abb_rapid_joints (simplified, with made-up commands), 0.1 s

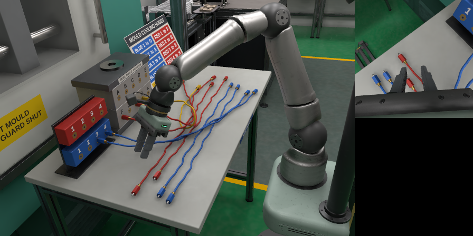R joints 34 22 78 107 -20 39 -5, 474 307 102, 29 41 -86, 82 -57 0, 29. Torso joints 348. Base. Camera 47 943 664, 37 -77 -52, -92 -39 -8
MoveAbsJ [33.7,21.6,78.2,107.4,-20.2,39.4,-4.8], v10, fine, tool0;
g_MoveTo 28.7;
Set_torso [347.9];
Set_base [0.0,0.0,0.0];

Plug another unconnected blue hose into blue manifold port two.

MoveAbsJ [36.9,24.3,84.3,109.3,-19.4,40.5,-12.1], v300, fine, tool0;
